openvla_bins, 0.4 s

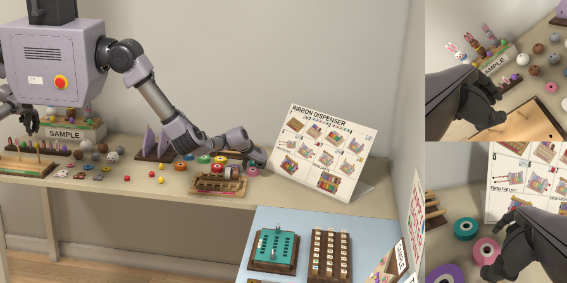R 174 104 2273, -11 72 69, 97 -8 23, 42, tips 15 7 124, 24 85 126, 5 44 74, -11 40 66, -27 38 60. L -758 -43 2279, 0 92 40, -21 39 -90, 20, tips 15 -30 125, 22 -65 126, 5 -64 125, -11 -40 67, -27 -37 59. Base. Camera 1849, 0 -92 -40

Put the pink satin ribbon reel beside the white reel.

128 143 135 128 128 128 112 128 128 128 128 128 128 128 128 128 128 128 128 128 128 128 128 128 128 128 128 128 54 128 128 128 128 128 128 128 128 128 128 128 128 128 128 128 128 128 128
